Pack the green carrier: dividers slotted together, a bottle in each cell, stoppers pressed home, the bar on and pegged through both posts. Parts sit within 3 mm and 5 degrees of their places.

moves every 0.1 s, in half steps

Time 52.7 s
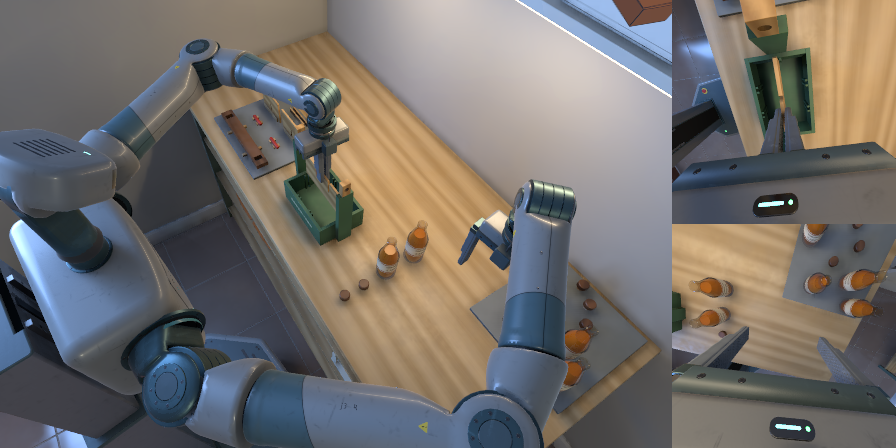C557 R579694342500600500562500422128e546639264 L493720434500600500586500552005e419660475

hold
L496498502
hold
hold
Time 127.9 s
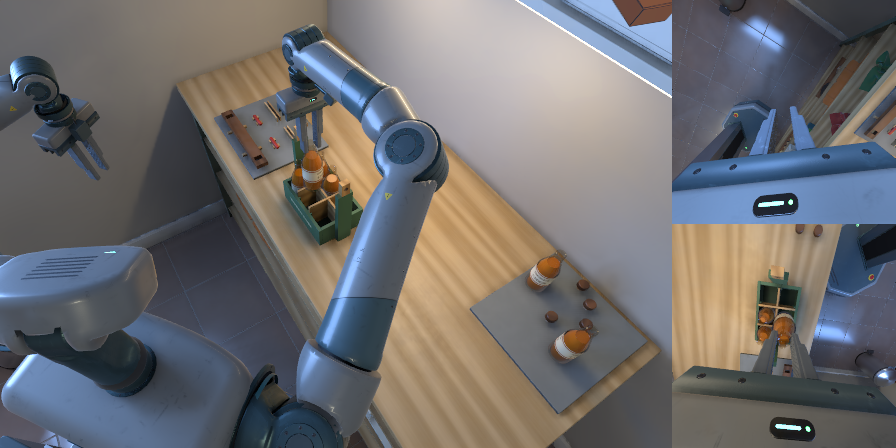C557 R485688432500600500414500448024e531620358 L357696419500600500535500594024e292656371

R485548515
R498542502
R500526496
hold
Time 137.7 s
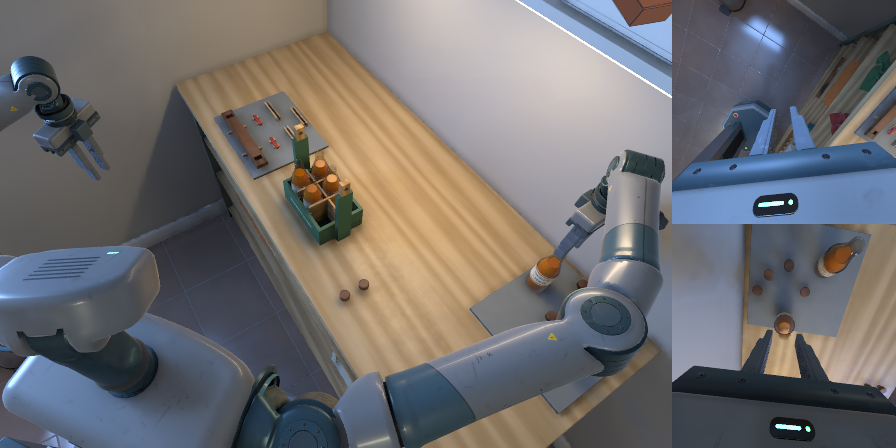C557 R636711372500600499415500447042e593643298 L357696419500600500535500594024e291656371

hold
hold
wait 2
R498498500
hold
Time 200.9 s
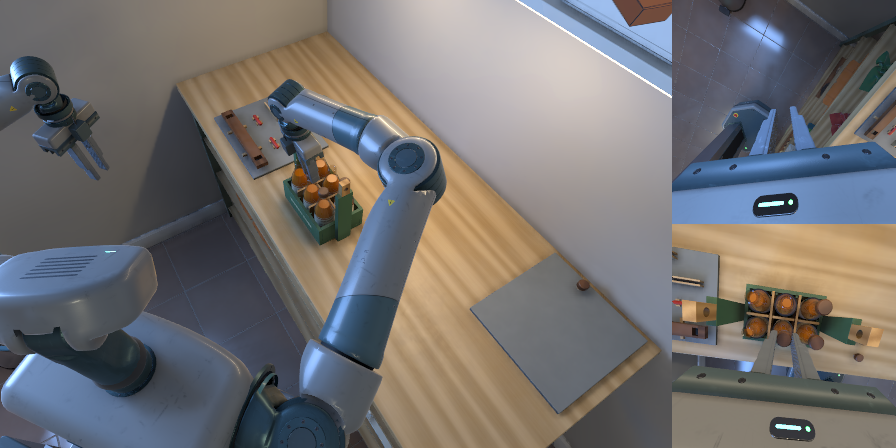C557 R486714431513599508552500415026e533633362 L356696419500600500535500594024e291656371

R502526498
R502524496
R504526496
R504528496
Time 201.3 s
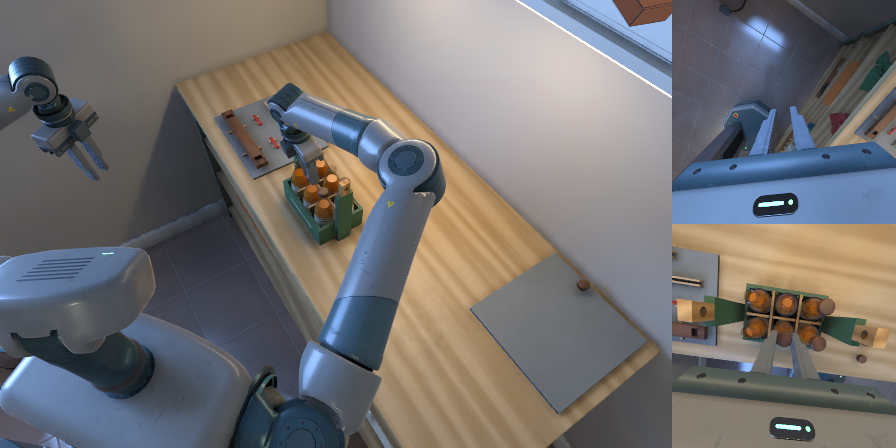C557 R485715431513599509552501415026e533634362 L356696419500600500535500594024e291656371

hold
hold
hold
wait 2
R504510496
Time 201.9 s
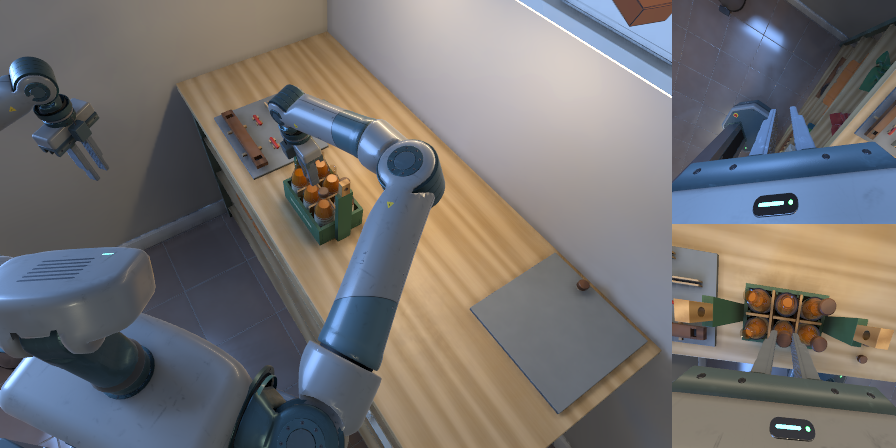C557 R485716431513599509552501415026e533635363 L356696419500600500535500594024e292656371

R504500496
R502490496
R502480496
R500478494
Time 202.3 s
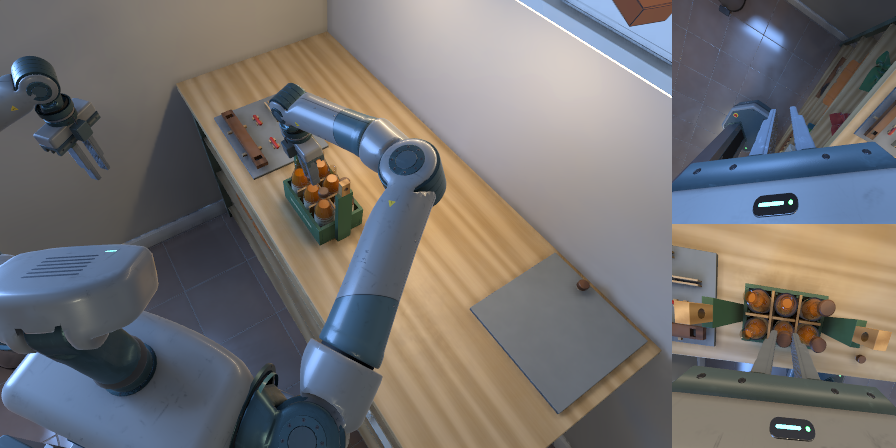C557 R486715431513599508552500415026e534634362 L357697420500600500535500594024e292656371

hold
hold
hold
R502496498
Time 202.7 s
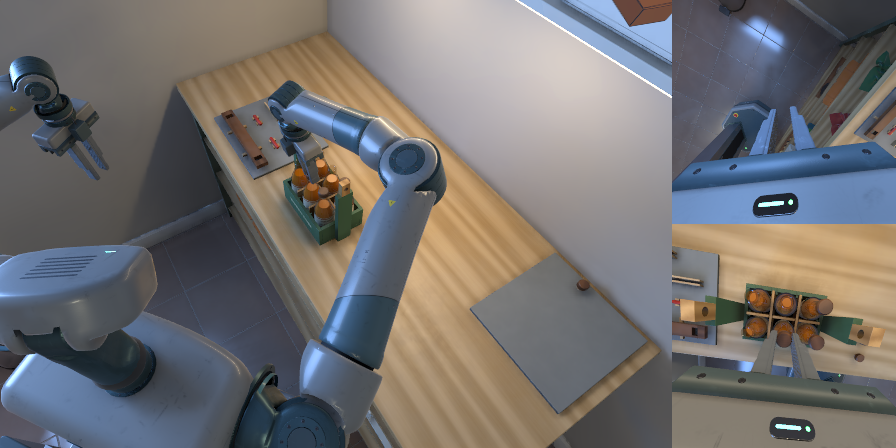C557 R486714431513599508552500415026e533633362 L356696419500600500535500594024e291656371

hold
R500498500
R498502502
R498506504
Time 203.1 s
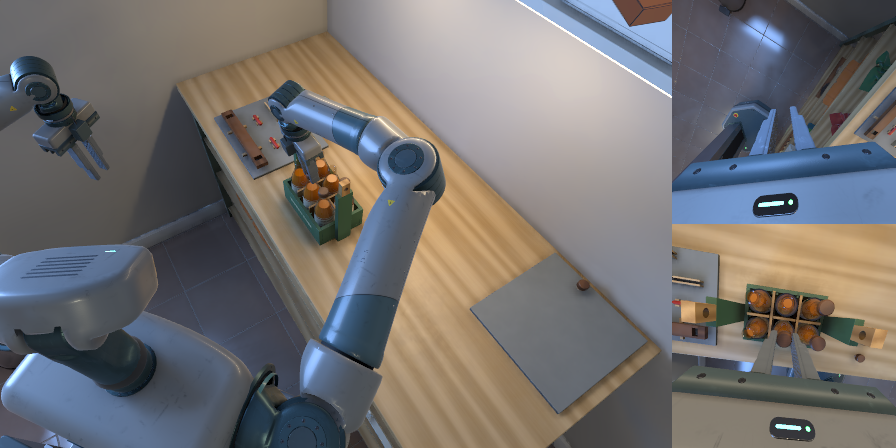C557 R485714431513599508552500415026e533634362 L356696419500600500535500594024e291656371

R500512502
R500510498
hold
R502500496500500500516
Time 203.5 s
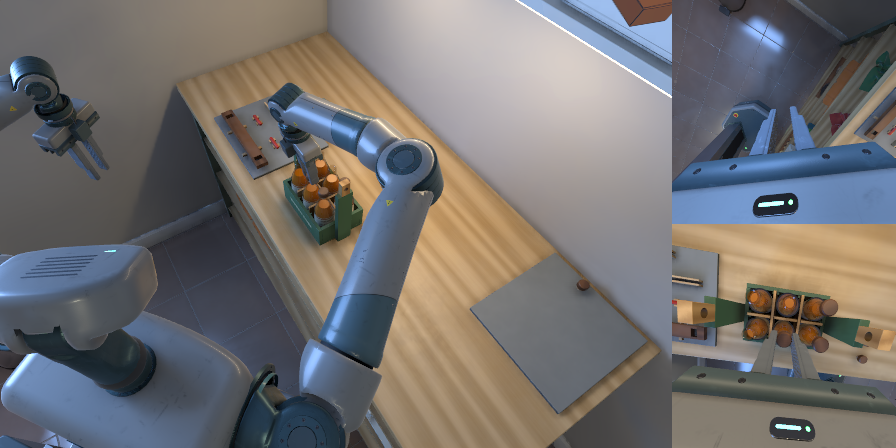C557 R485716432513599508552500415026e533635363 L356696419500600500535500594024e291656371

hold
hold
hold
R500484496
R500460496
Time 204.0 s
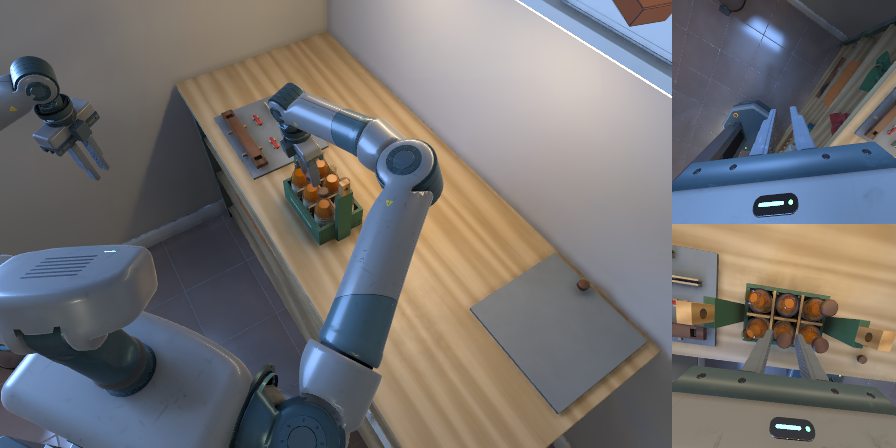C557 R485716432513599508552500415042e533635363 L356696419500600500535500594024e291656371

R508442497
R522438496
R551448494
R585462490500500498500
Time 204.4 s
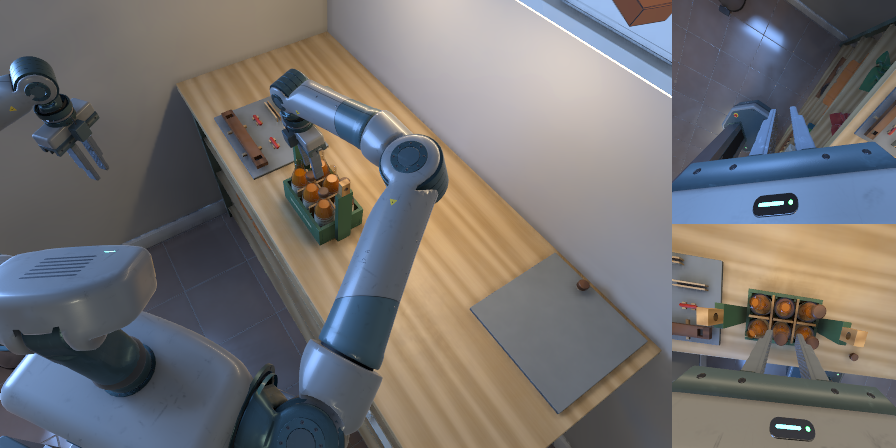C557 R488706431513599508552500415042e534630361 L356696419500600500535500594024e291656371

R615480485e565488461
R632494480502500498500
R638504472502500498500
R639512464
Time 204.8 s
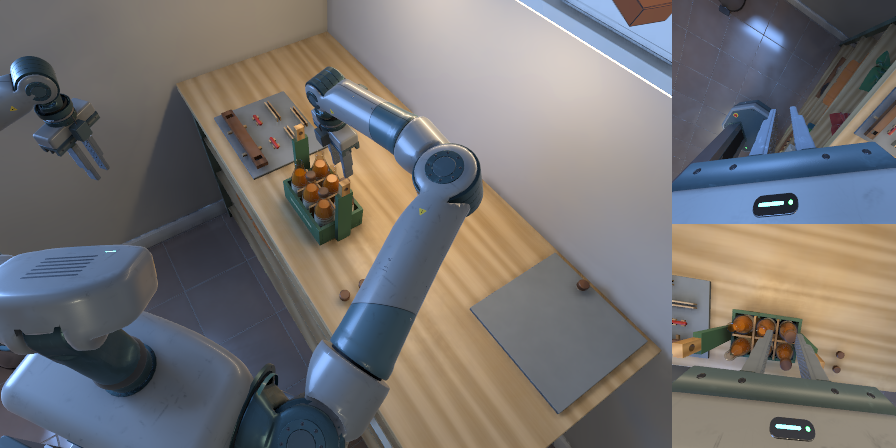C557 R509705429514599509552500415042e548629352 L357696419500600500535500594024e291656371

R636516458500500498500
R634518454500500498500
R634520450500500496500
R632520446e576516429
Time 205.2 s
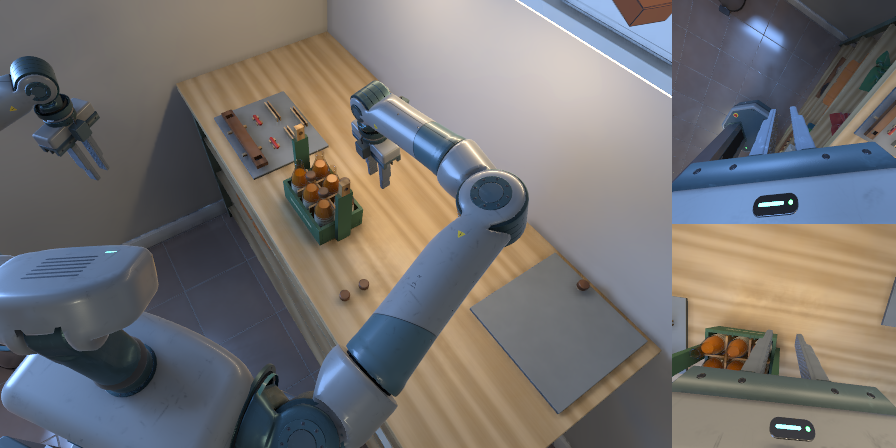C557 R532708422515598510553500415042e563632341 L356696419500600500535500594024e291656371

R632520446e570512427
R632520446502500498500
R632520446
R631522444
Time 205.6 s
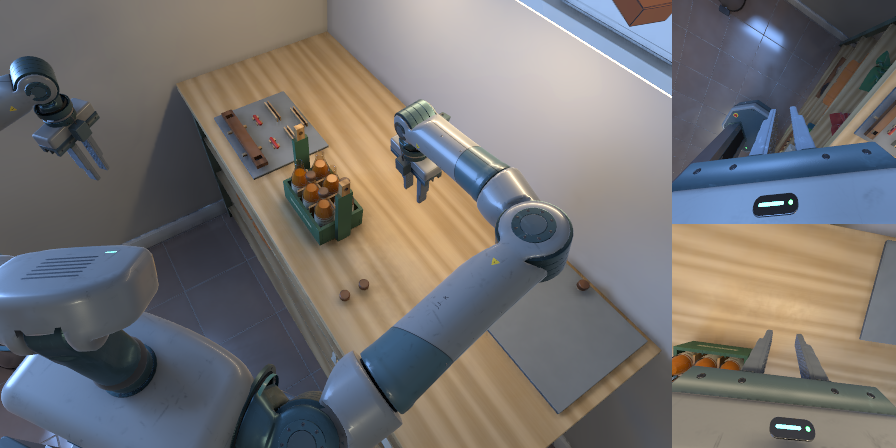C557 R555711413516598511553500415042e576634328 L356696419500600500535500594024e291656371

R631520444500500498500
R631520444500500496500
R631520444e541520431
R631520444502500496500
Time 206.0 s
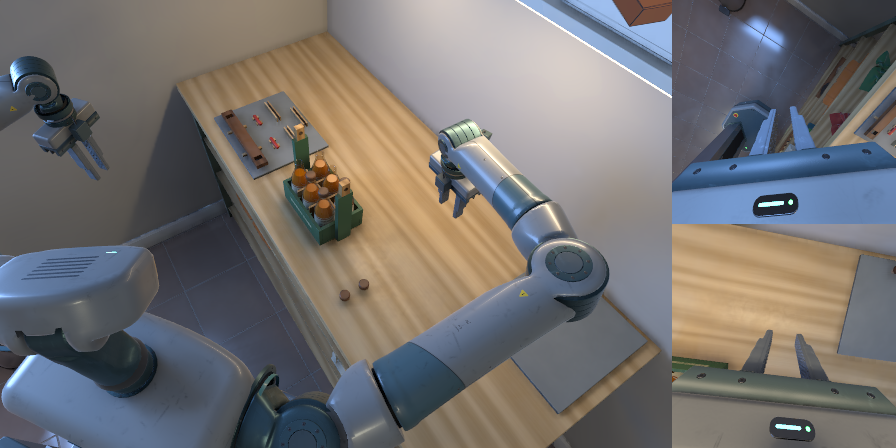C557 R575715405517598511553500415042e585639314 L357696419500600500535500594024e291656371

R631520444
R631520442
R631522444
R631520444500500496500
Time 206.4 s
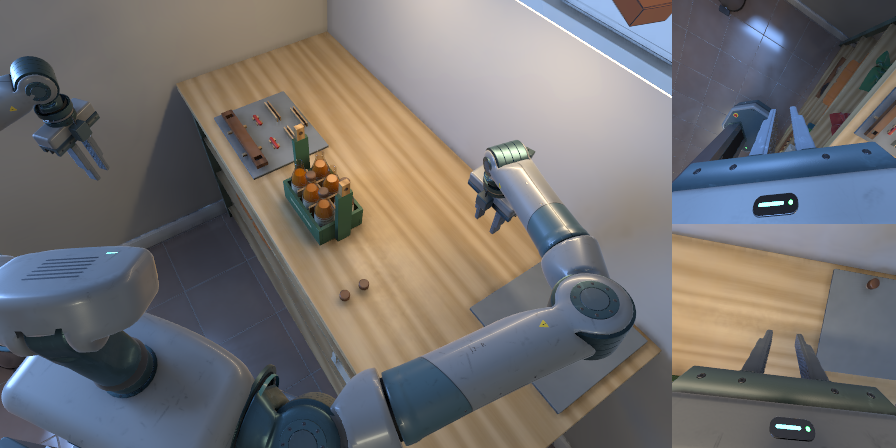C557 R600719395518598512553500415042e591643302 L357696419500600500535500594024e291656371

R631520444e518522453
R629520443502502496500e515518459
R629520443
R629522443502500496500
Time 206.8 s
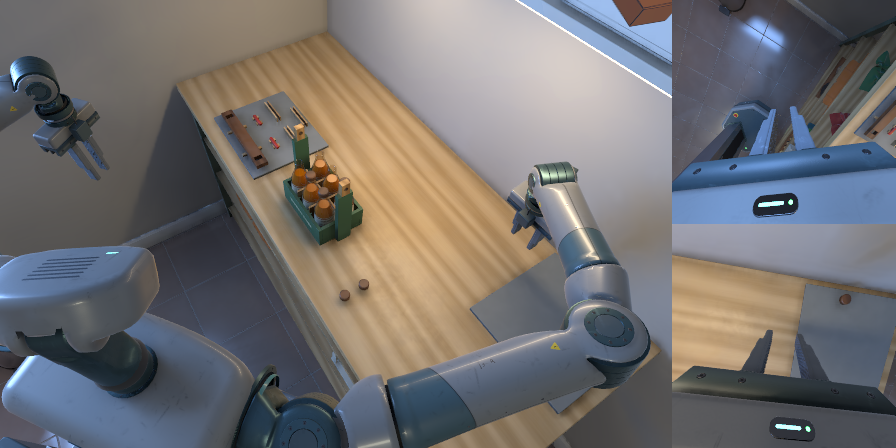C557 R622723386519597512552500415042e594647294 L357696419500600500535500594024e291656371

R631524444
R631524444
R629528443502500496500
R624534445
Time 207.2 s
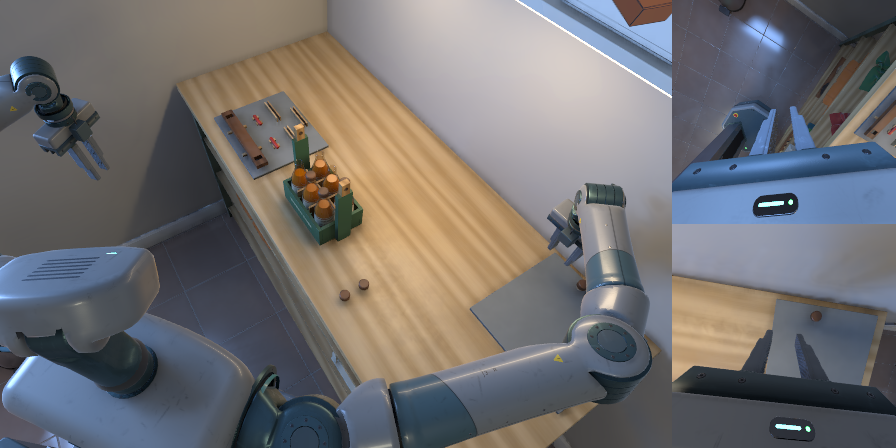C557 R645728377520597513553500415042e596652291 L357696419500600500535500594024e291656371

R616542449
R600552455500502496500
R573558467500502496500
R544560481
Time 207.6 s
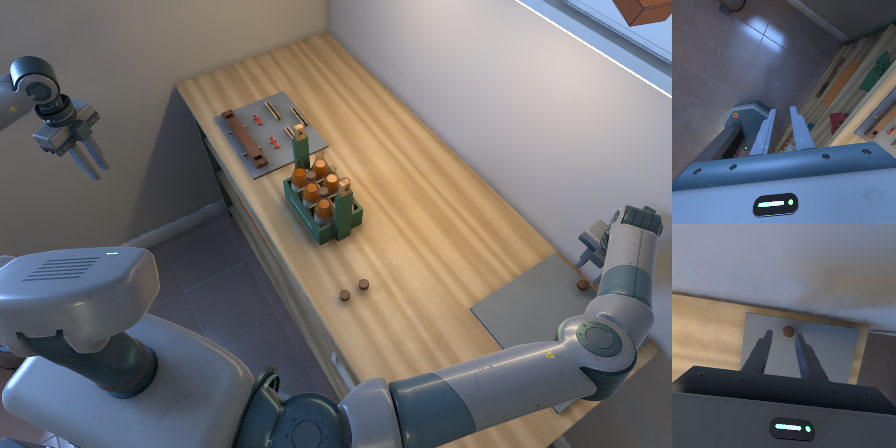C557 R663736369521597513552500415042e595658294 L357696419500600500535500594024e291656371

R519548491
hold
hold
hold
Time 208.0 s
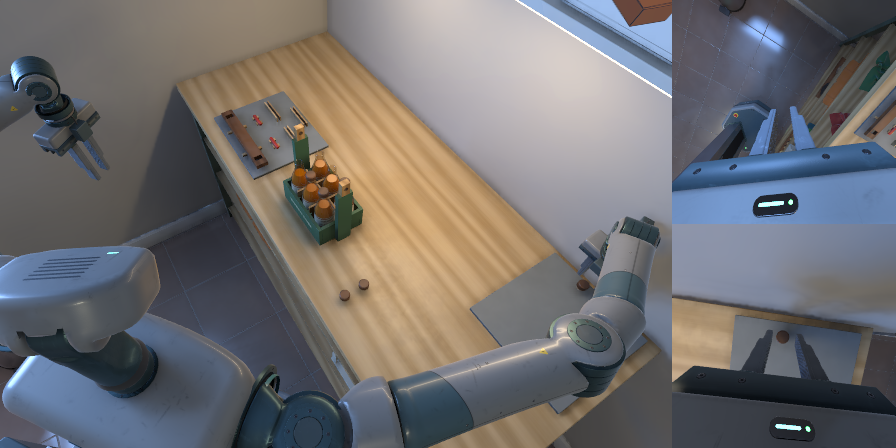C557 R665743368522597513552500415042e595662296 L357696419500600500535500594024e291656371

R498498498
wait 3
R496498498
R494498500
R494496498
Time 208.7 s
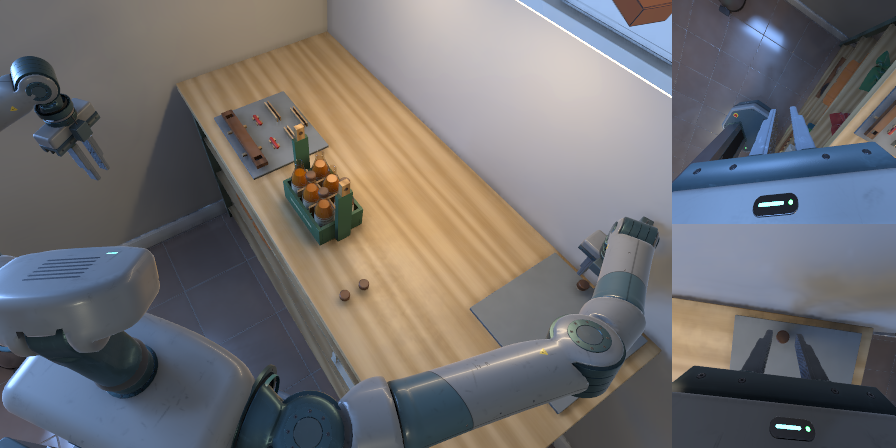C557 R665743368522597513552500415042e595662296 L357696419500600500535500594024e291656371

hold
hold
R498498498
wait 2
R498512498
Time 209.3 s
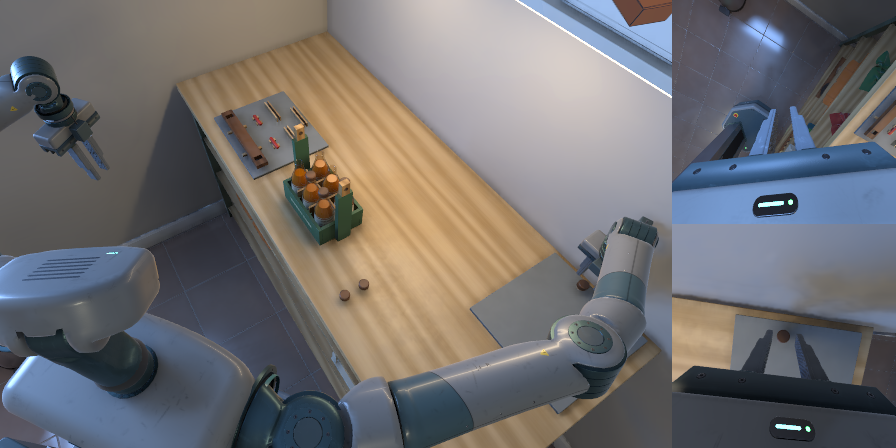C557 R665743368522597513552500415042e595662295 L357696419500600500535500594024e291656371

R500530498
R500544498e494520522
R500548500
R500534500
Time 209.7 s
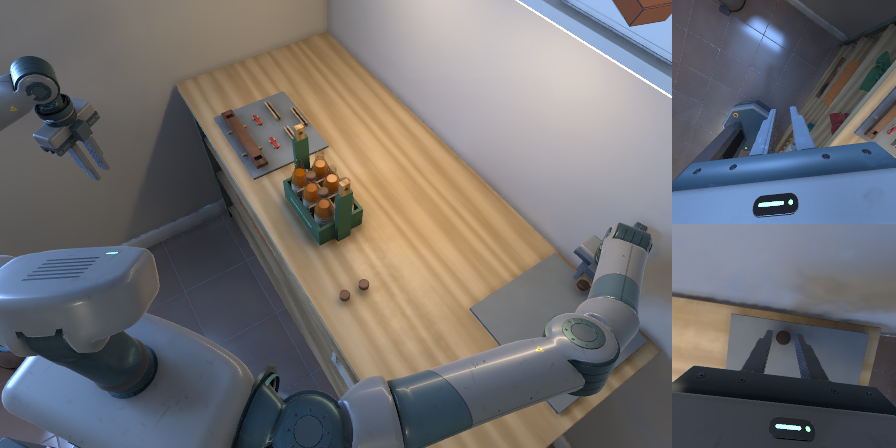C557 R665748368522597513552500415042e595665297 L357696419500600500535500594024e291656371

hold
R498504496
hold
hold
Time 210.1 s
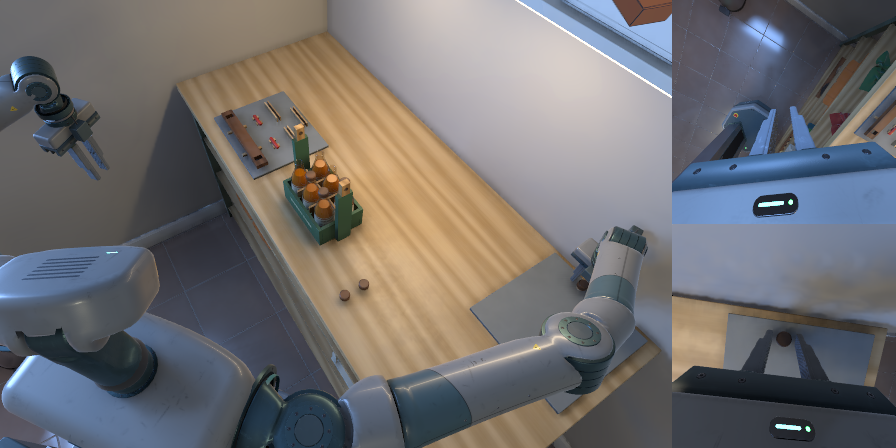C557 R665752368522597513552500415042e594666298 L357696419500600500535500594024e291656371

R498498498500500500460
R498498498500500500460
R498498498500500500473
hold
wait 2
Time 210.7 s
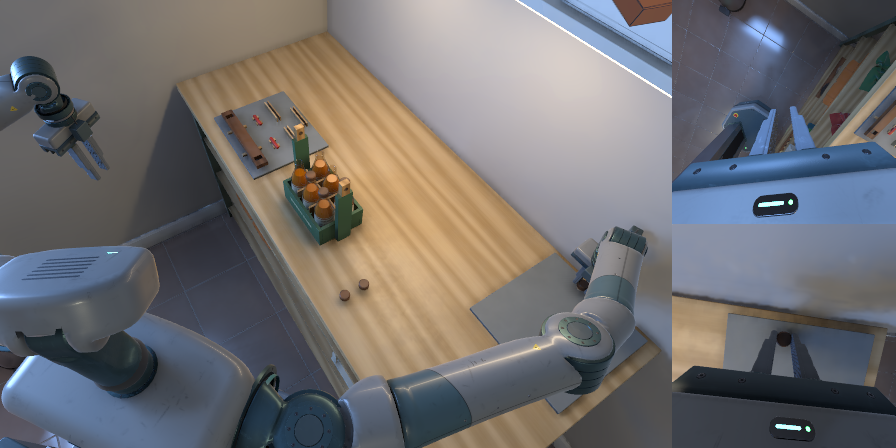C557 R665752368522597513552500415026e594666298 L357696419500600500535500594024e291656371

R496474500
R492450501
R473430510
R448426518
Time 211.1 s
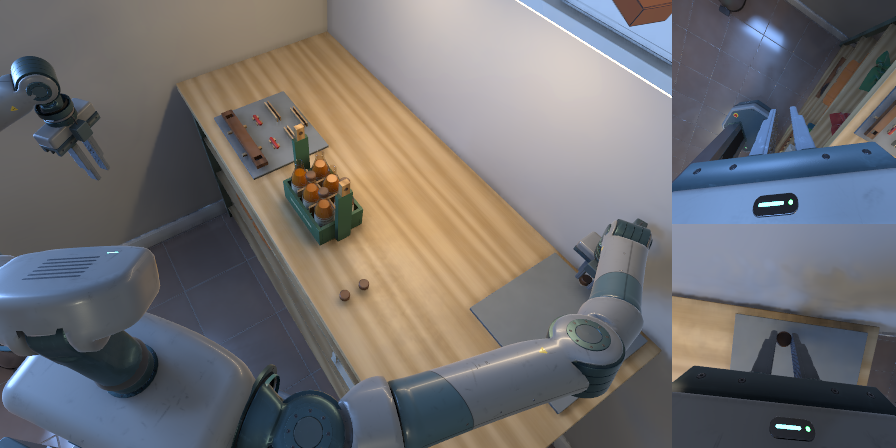C557 R663744369522597513552500415026e595662296 L357696419500600500535500594024e291656371

R419430532
R399438541
R384446547
R380454549e496464502
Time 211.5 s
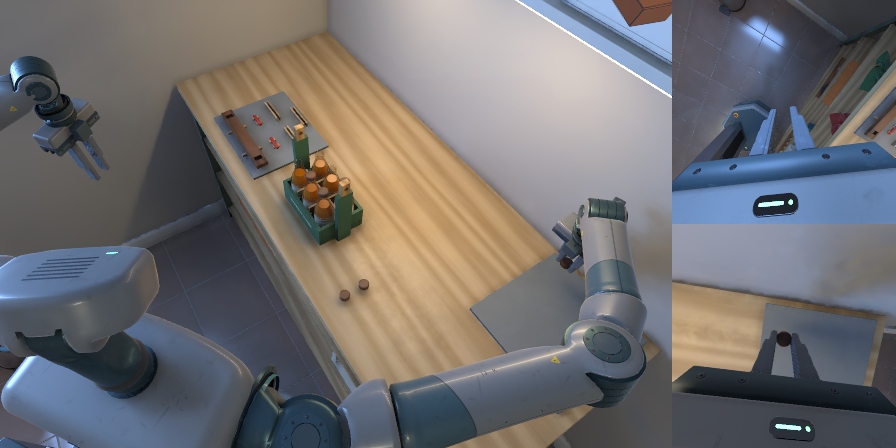C557 R646734377523596513552499415026e596655291 L357696419500600500535500594024e291656371

R376458551e493464514
R376462551
R376462551
R374464553
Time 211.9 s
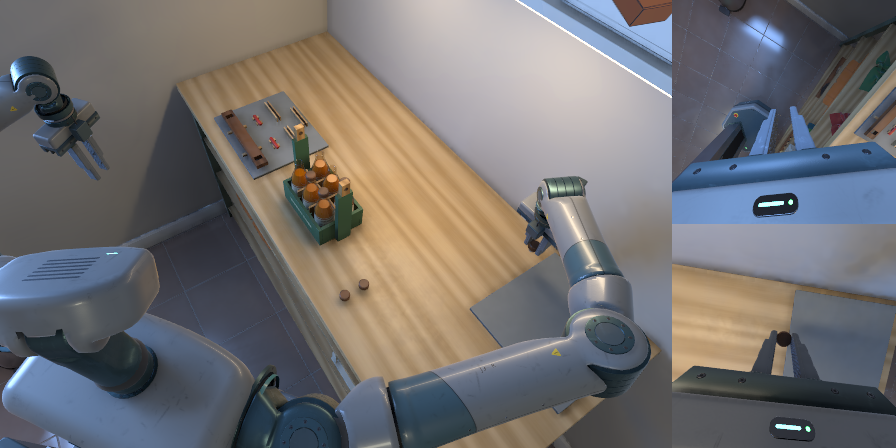C557 R628728384523596513552499415026e595649293 L357696419500600500535500594024e291656371

R374464553
R376466551
R376466551e478470556
R376466551e473468562
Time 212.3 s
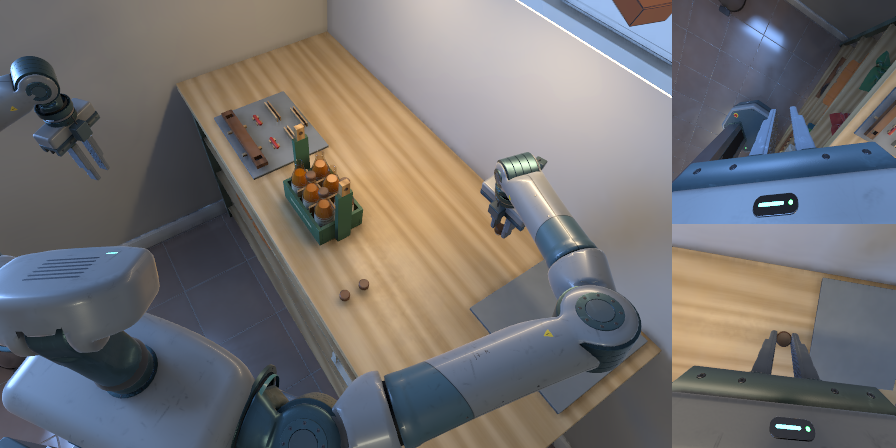C557 R606722394523597513552500415026e592645300 L357696419500600500535500594024e291656371

R376466551e469466568
R376468551
R376466553
R376466551
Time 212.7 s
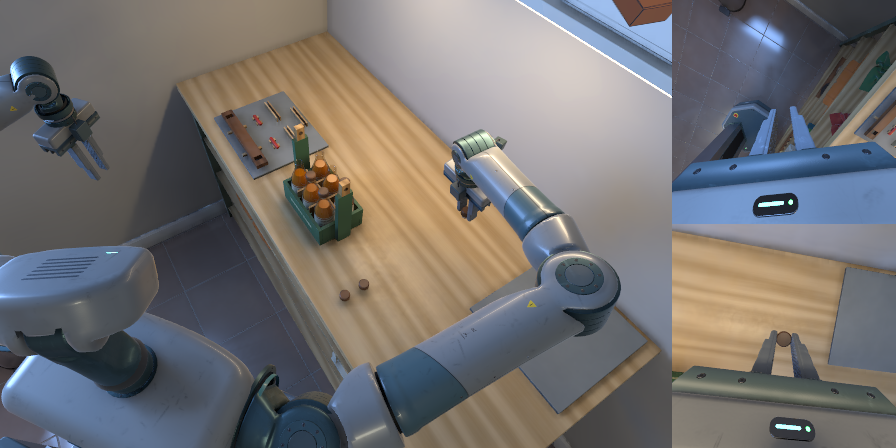C557 R582716404522597513552499415026e587639311 L357696419500600500535500594024e291656371

R376466551
R376468551
R378468551e442472580
R378468551e438472580
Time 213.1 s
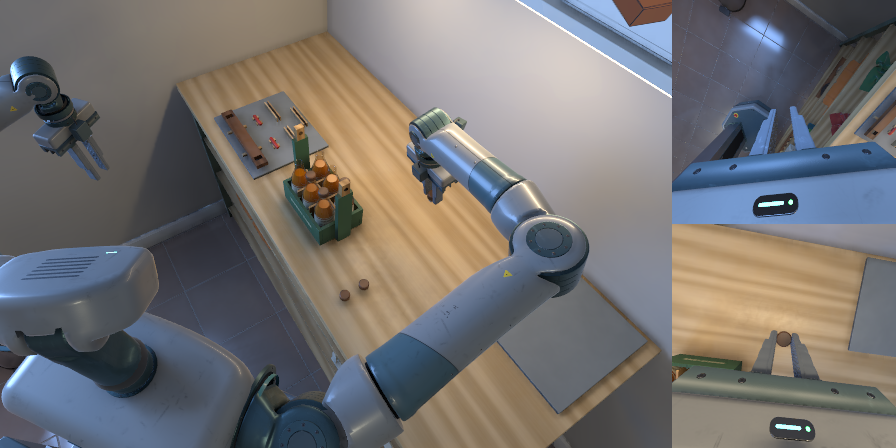C557 R561711413522597513552500415026e579635324 L357696419500600500535500594024e291656371

R378468551e432472579
R376468551
R376468551
R376468551
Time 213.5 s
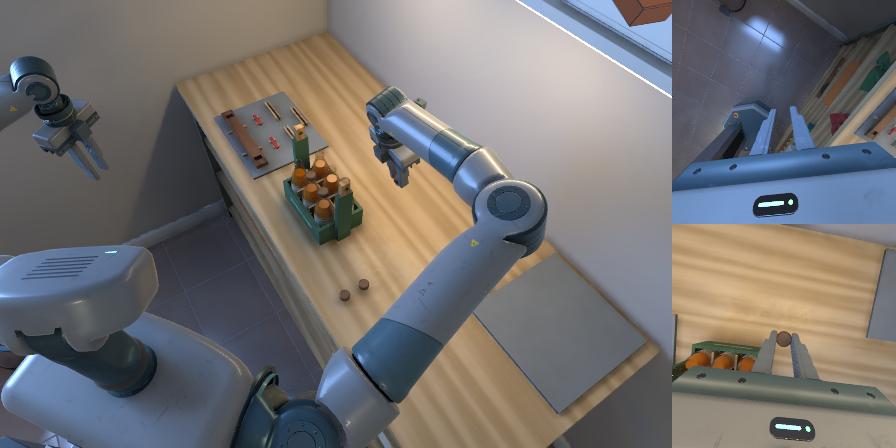C557 R540706422522597513552499415026e567630337 L356696419500600500535500594024e291656371

R376468551
R378472551
R378474551502498502500e402488571
R378480549
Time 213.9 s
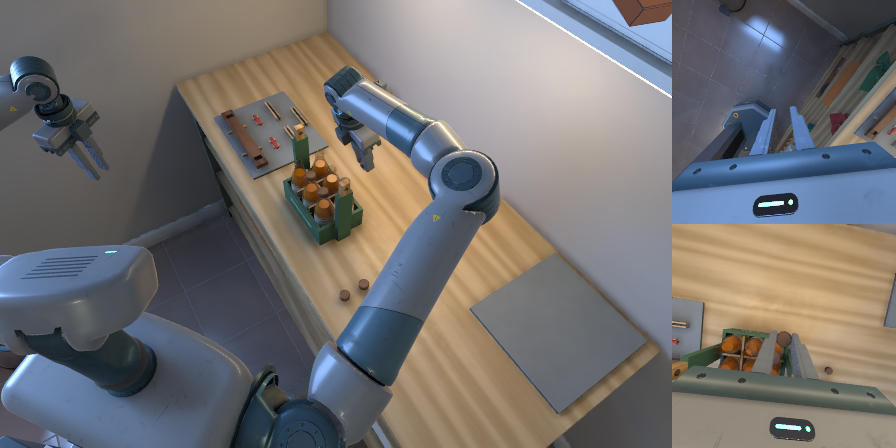C557 R518701432522597513552499415026e551628350 L356696419500600500535500594024e291656371

R384488547
R393502542502500500500
R419522532
R446538522
